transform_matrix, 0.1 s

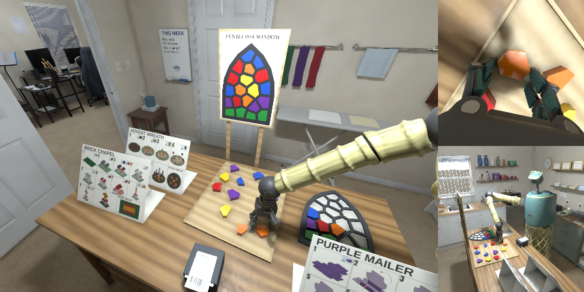R 613 -193 895, 0 0 -100, 4 100 0, 70. Base. Head 0 33. Camera 139 -1 1627, 83 0 -55, 0 -100 0
matrix: -0.999 0.045 0.002 0.613 0.045 0.999 0.003 -0.193 -0.001 0.003 -1.000 0.895; gripper: 0.070
base: 0.000 0.000 0.000
head: -0.003 0.584

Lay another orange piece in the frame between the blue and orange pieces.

matrix: -0.999 0.045 0.002 0.613 0.045 0.999 0.002 -0.192 -0.002 0.002 -1.000 0.896; gripper: 0.048
head: -0.001 0.584
